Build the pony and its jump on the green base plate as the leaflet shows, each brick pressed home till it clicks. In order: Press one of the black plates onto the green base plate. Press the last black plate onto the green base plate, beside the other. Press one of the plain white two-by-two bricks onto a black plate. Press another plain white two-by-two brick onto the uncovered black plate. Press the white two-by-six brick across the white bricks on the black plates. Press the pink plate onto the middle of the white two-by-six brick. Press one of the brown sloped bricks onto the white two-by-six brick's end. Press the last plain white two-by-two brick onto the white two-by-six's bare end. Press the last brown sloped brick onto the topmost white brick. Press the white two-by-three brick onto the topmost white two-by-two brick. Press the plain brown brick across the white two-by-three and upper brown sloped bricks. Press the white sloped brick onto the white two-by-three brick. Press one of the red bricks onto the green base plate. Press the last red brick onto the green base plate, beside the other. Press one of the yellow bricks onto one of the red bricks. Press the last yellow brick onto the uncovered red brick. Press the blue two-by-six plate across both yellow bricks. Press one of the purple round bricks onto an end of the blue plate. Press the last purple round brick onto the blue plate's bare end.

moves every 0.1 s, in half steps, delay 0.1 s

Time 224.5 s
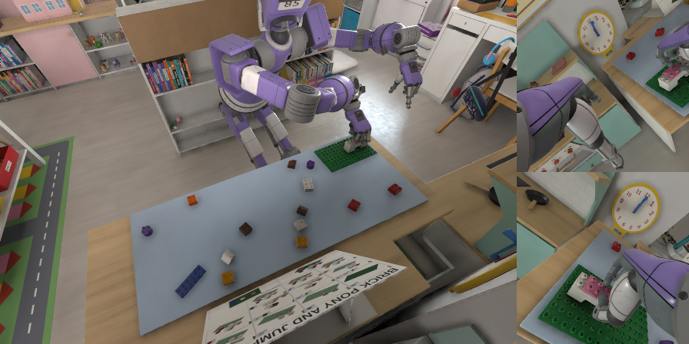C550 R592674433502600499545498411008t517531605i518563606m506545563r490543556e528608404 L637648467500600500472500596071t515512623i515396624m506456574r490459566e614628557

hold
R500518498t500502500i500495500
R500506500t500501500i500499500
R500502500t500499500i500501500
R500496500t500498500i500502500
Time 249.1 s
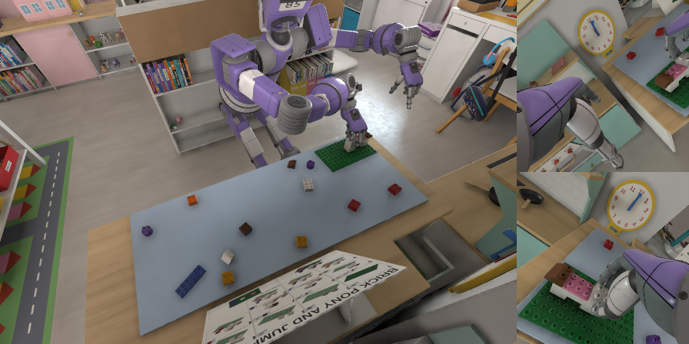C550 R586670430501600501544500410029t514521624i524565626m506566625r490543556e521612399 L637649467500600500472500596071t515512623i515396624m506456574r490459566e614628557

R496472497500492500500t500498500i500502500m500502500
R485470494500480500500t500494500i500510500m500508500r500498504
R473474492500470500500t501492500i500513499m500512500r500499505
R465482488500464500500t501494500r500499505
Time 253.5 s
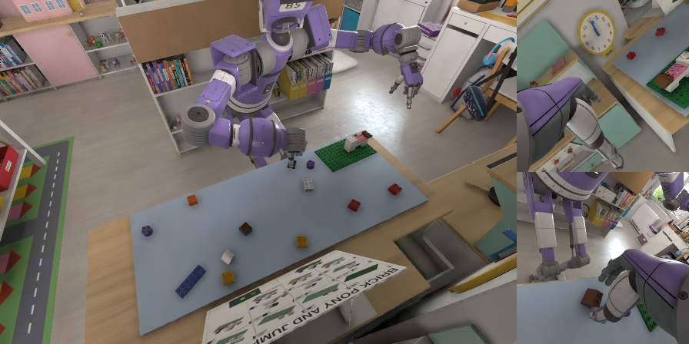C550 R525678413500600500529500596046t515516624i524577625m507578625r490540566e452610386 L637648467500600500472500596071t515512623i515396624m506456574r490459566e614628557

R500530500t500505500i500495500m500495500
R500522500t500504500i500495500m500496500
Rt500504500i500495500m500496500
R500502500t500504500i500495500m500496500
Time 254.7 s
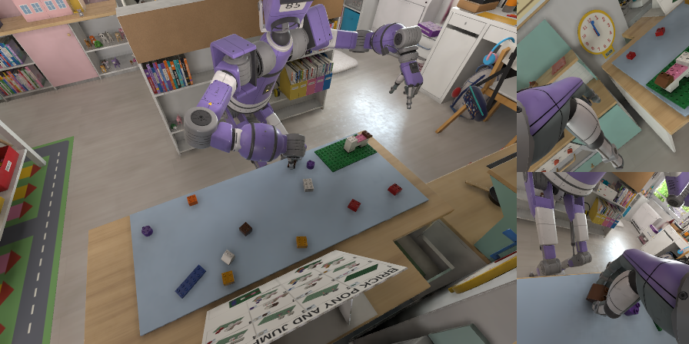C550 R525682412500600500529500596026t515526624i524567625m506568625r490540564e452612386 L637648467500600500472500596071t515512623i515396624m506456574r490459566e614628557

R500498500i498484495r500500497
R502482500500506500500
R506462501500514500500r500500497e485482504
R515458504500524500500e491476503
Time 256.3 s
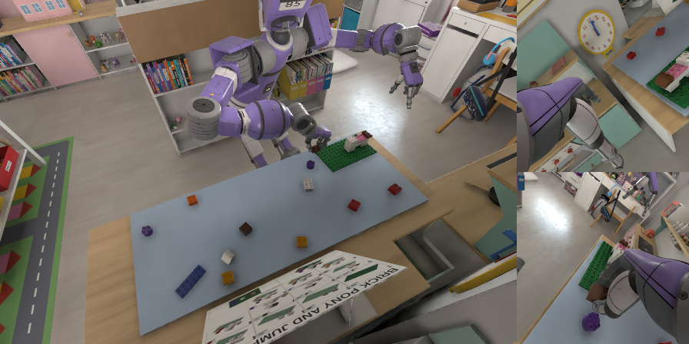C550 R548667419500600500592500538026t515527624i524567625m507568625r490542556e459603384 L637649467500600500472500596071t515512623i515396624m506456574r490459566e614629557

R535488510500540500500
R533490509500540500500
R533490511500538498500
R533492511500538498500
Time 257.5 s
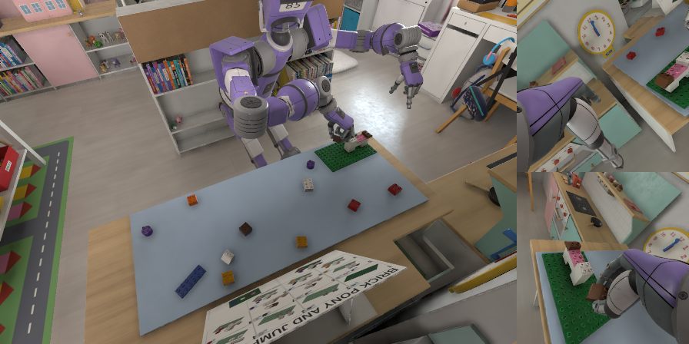C550 R571660426500600501589500454026t515527624i524567625m507568625r490542556e494602385 L637648467500600500472500596071t515512623i515396624m506456574r490459566e614628557

R537490512500538500500
R537490512498538500500
R539490512498538500500
R539492512500536500500e565492535
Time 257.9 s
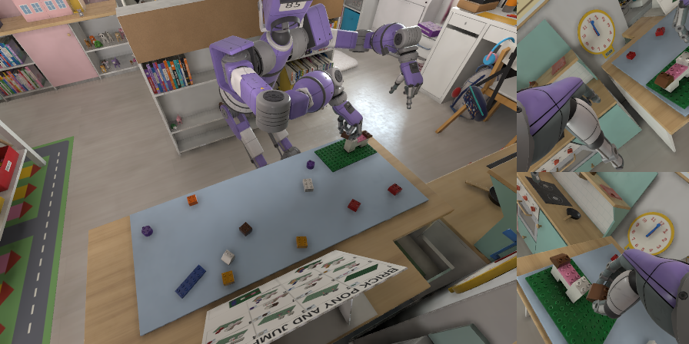C550 R579658428500600500572500430026t515527624i524567625m507568625r490542556e509602391 L637648467500600500472500596071t515512623i515396624m506456574r490459566e614628557

R542494515500536500500
R541504513500536500500
R539514512500536500500
R525522506498524500500
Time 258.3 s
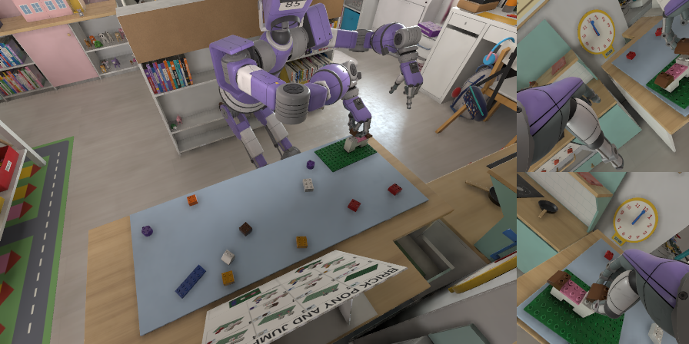C550 R588659431500600501550500413026t515527624i524567625m507568625r490542556e522603399 L637649467500600500472500596071t515512623i515396624m506456574r490459566e614628557

R510528504
R500520500500502500500
hold
R500500500500500498500
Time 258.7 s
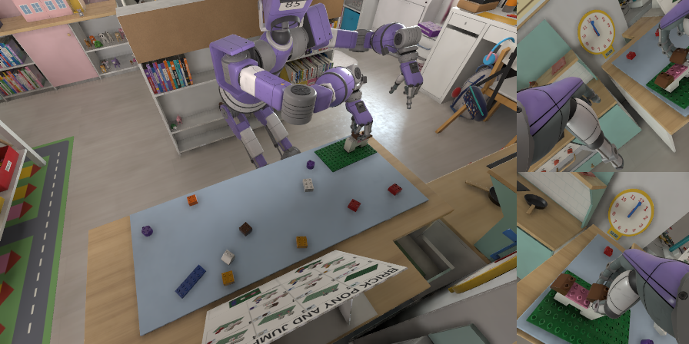C550 R589663432500600500546500411026t515527624i524567625m507568625r490542556e524605401 L637648467500600500472500596071t515512623i515396624m506456574r490459566e614628557

hold
hold
R498502502
R495506503498502500500
R495506503
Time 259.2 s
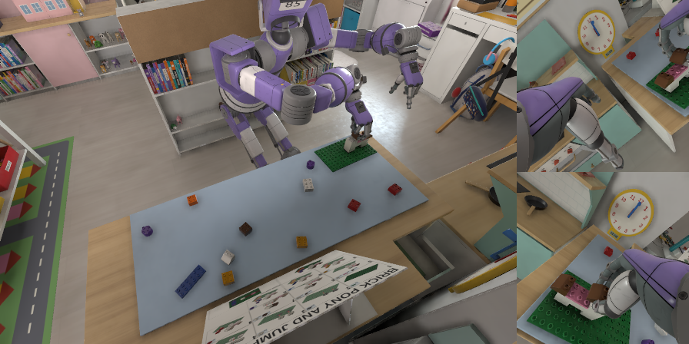C550 R589663432501600500546500411026t515527624i524567625m507568625r490542556e524606401 L637648467500600500472500596071t515512623i515396624m506456574r490459566e614628557

R500504502
R502504502
R504502503
R500502502
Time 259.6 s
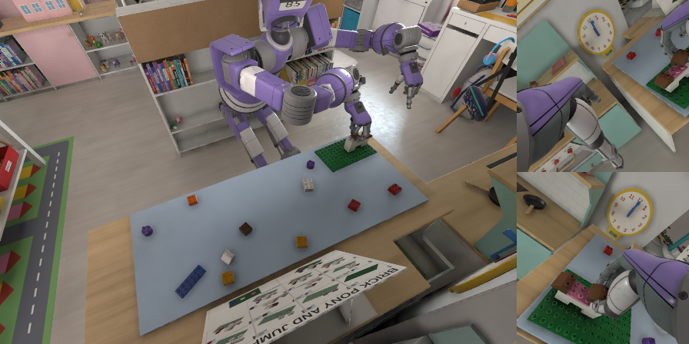C550 R589664432501600499545499411026t515527624i524567625m507568625r490542556e525606401 L637648467500600500472500596071t515512623i515396624m506456574r490459566e614628557

R496502501
R494502499
R495502495
R499502494
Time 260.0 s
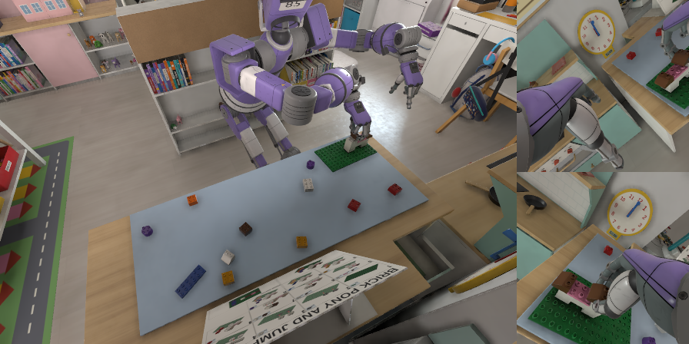C550 R588664432501600499545499411026t515527624i524567625m507568625r490542556e524606401 L637648467500600500472500596071t515512623i515396624m506456574r490459566e614628557

R505502495
R504504499
R502506502
R500510502e504498503
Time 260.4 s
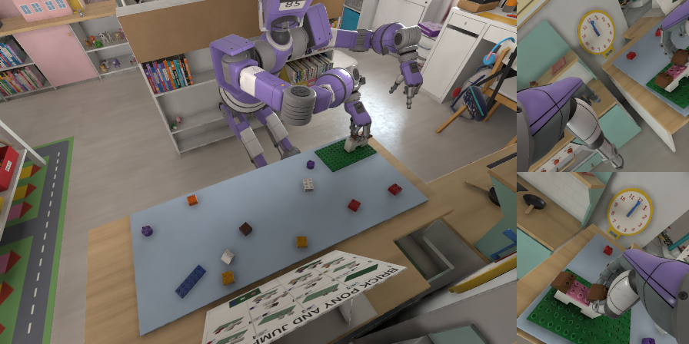C550 R588664432501600499545499411026t515527624i524567625m507567625r490542556e524607401 L637648467500600500472500596071t515512623i515396624m506456574r490459566e614628557

R500514502
R500512502
R500512502
hold
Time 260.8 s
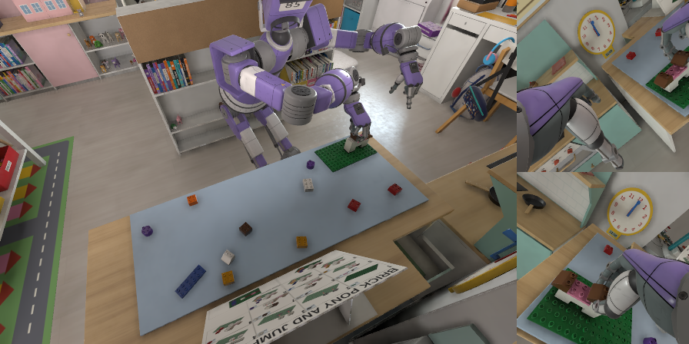C550 R588665432502600499545498411026t515527624i524567625m507567625r490542556e525606401 L637648467500600500472500596071t515512623i515396624m506456574r490459566e614628557

hold
R500508500502500502500t502515496i499491498m500492497
R500504500t501500500i500499500m500499500
R500502500t500499500i500501500m500501500
R500496500t500499500i500502500m500502500
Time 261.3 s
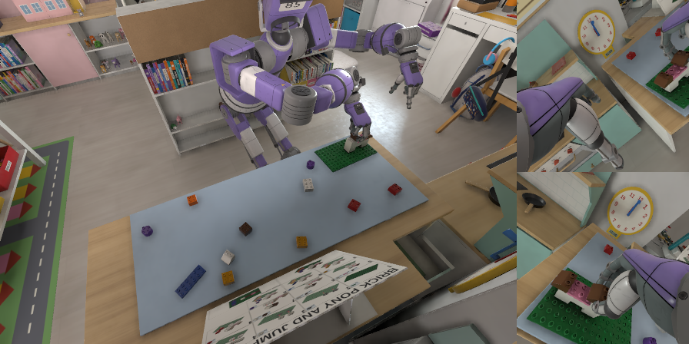C550 R588665432501600500545499411029t515524624i524568625m507568625r490542556e524606401 L637648467500600500472500596071t515512623i515396624m506456574r490459566e614628557

R500484500500498500500t500499500i500502500m500502500
R494472497500496500500t500498500i500503500m500502500
R477472480500486500500t500491500i500508500m500508500r500499504
R459480463500474500500t500490500i500509500m500510500r500499505
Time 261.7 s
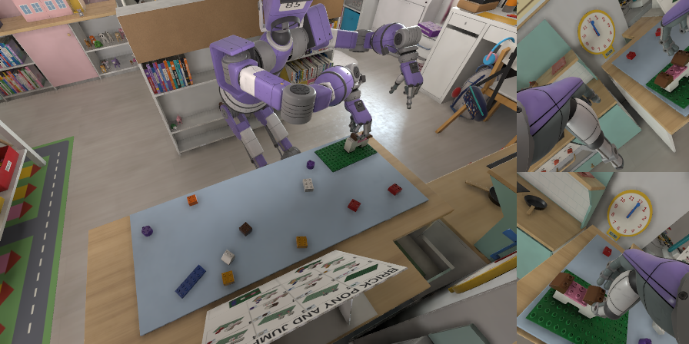C550 R586660430501600499549499413036t515521624i524572625m507572625r490542557e521604398 L637648467500600500472500596071t515512623i515396624m506456574r490459566e614628557

R449494453500468500500i500507500m500507500r500499505e413486446
R445506453500466500500t500497500r500499506e407490451
R444512455500464500500r500499505
R448514455500464500500
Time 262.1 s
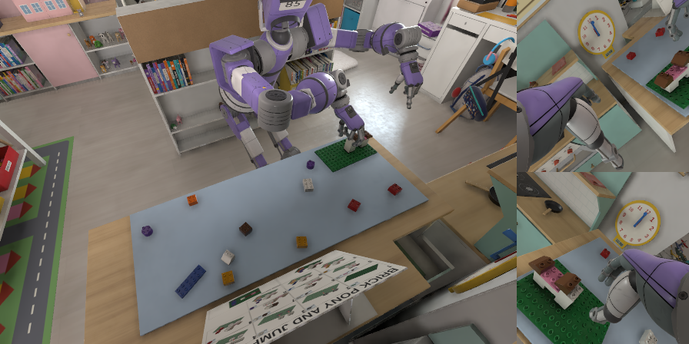C550 R575661420501600499570499428051t515514624i524579625m507579625r490540564e501602388 L637648467500600500472500596071t515512623i515396624m506456574r490459566e614628557

R448514455502464502500
R450514458502464502500r500500501
R452514458500464500500e401504488
R450514456500464500500e398496494
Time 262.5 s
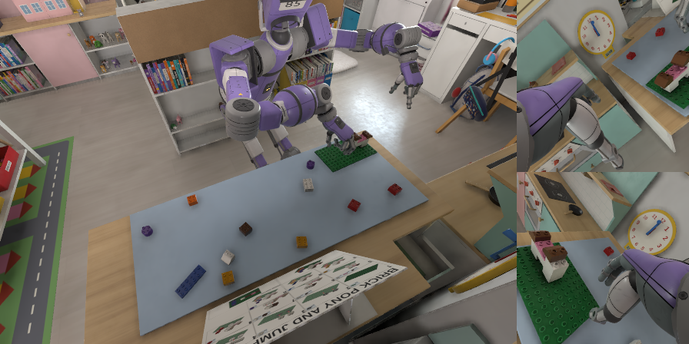C550 R564664411500600500587500450051t515514624i524579625m507579625r490540566e479604383 L637648467500600500472500596071t515512623i515396624m506456574r490459566e614628557

R452512456500466500500
R450512456500464500500
R450514458500464502500
R448514455502464502500
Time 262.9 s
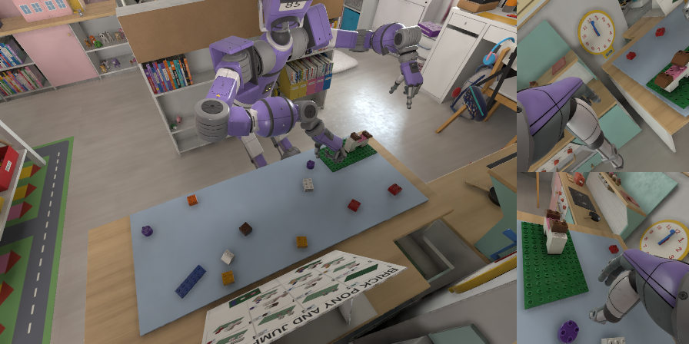C550 R553667402500600500597500475051t515514624i524579625m507579625r490540566e459604384 L637648467500600500472500596071t515512623i515396624m506456574r490459566e614628557

R447516453502464500500
R447516453500466500500
R450520456498468500500
R456526461500472500500
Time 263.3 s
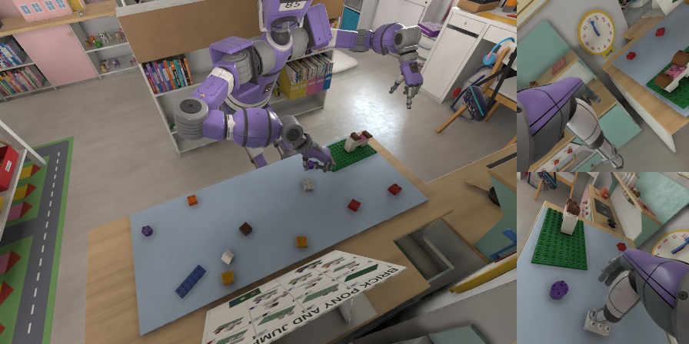C550 R542670391500600500600500501051t515514624i524579625m507579625r490540566e445605388 L637648467500600500472500596071t515512623i515396624m506456574r490459566e614628557

R472530475500484502500
R487528490500494502500
R496518497e502496498
hold
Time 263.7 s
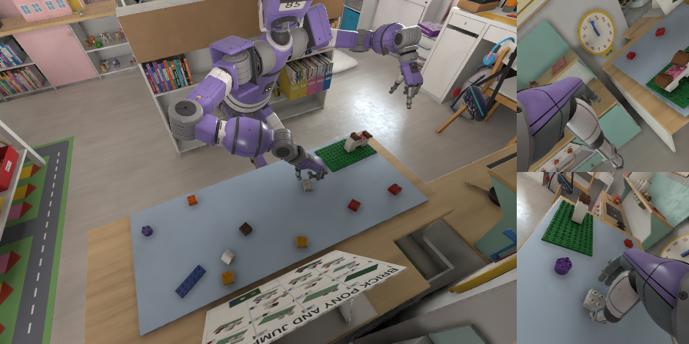C550 R538676388500600500600500508051t515514624i524579625m507579625r490540566e443606389 L637648467500600500472500596071t515512623i515396624m506456574r490459566e614628557

hold
hold
R500518502t500503500i500497500m499498500
R500532502t500505500i500495500m499495500
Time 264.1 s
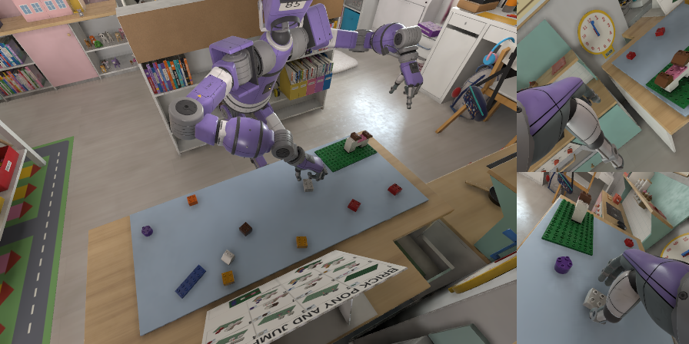C550 R538677388499600500600500508050t515514624i524579625m507579625r490540566e444606389 L637648467500600500472500596071t515512623i515396624m506456574r490459566e614628557

R500530500498500498500t500505500i500495500
R500522500t500504500i500495500m500496500
Rt500504500i500495500m500496500
R500504500t500504500i500495500m500496500
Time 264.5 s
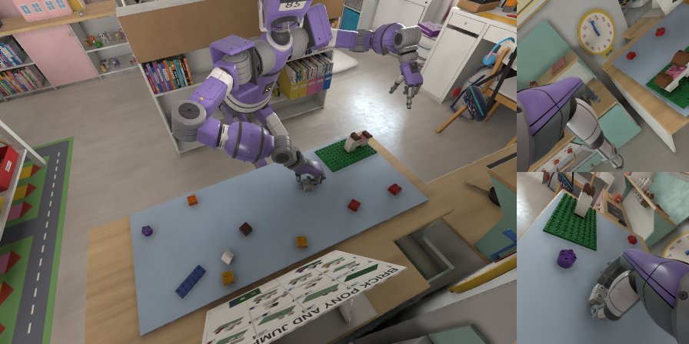C550 R538682388500600500600500508038t515520624i524572625m506573625r490540566e444608388 L637648467500600500472500596071t515512623i515396624m506456574r490459566e614628557

Rt500504500i500495500m500496500
Rt500504500i500495500m500496500
Rt500504500i500495500m500496500
Rt500499500i499499500m500496500
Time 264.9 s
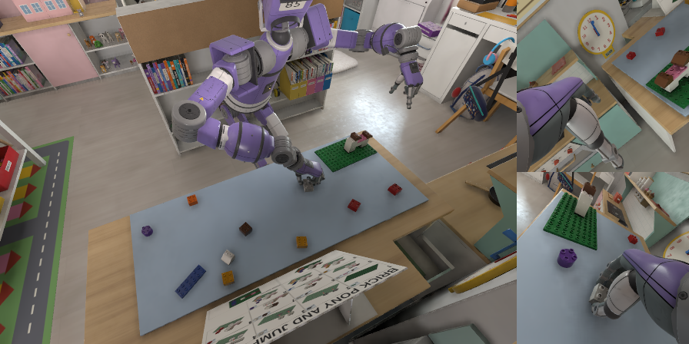C550 R538682388500600499600500508030t515523625i524567626m506568625r490540566e444608388 L637648467500600500472500596071t515512623i515396624m506456574r490459566e614628557

Rt500499500m500499501
Rt501512497i499493498m500496498r500500499
Rt502525493i499487496m500492496r500500497
Rt503533489i498483495m500487495
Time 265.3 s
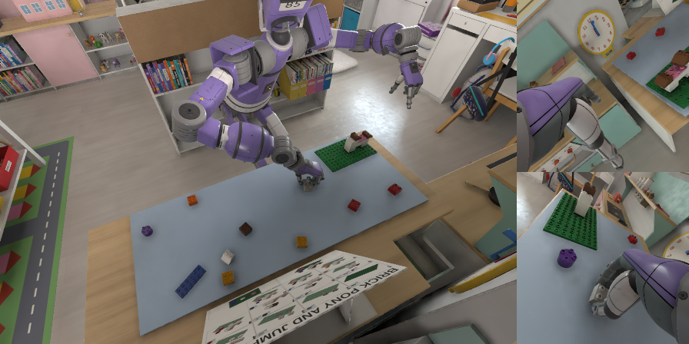C550 R538682388500600499600500508027t515524624i524566625m506567625r490540565e444608388 L637648467500600500472500596071t515512623i515396624m506456574r490459566e614628557

R500496500t503531489m500487495r500500497
R502480500500504500500r500500497
R505462505500510500500
R519454519500518502500i498483494r500500497
